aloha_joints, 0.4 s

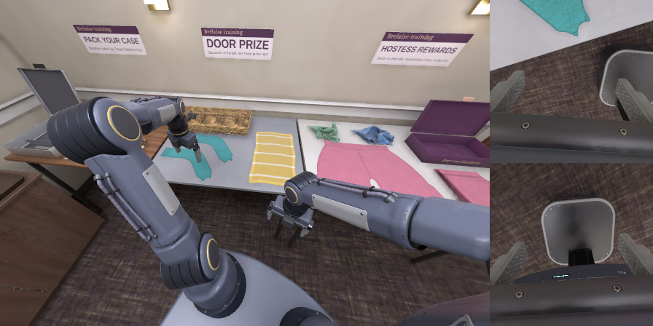R joints -44 31 3 114 -19 52 60, 308 26 955, 0 0 -100, 0 -100 0, 110. L joints 36 12 0 89 -17 68 -31, 365 504 1014, 0 0 -100, 0 -100 0, 110. Torso joints 505. Base. Camera 41 40 1518, 59 33 -74, 49 -87 0
[0.627, 0.205, -0.001, 1.547, -0.303, 1.194, -0.544, 1.00, -0.762, 0.534, 0.049, 1.984, -0.337, 0.911, 1.053, 1.00, 0.505, 0.000, 0.000, 0.000]

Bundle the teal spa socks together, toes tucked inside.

[0.629, 0.211, -0.002, 1.540, -0.301, 1.197, -0.547, 1.00, -0.763, 0.538, 0.049, 1.978, -0.336, 0.916, 1.053, 1.00, 0.505, 0.004, 0.005, 0.007]
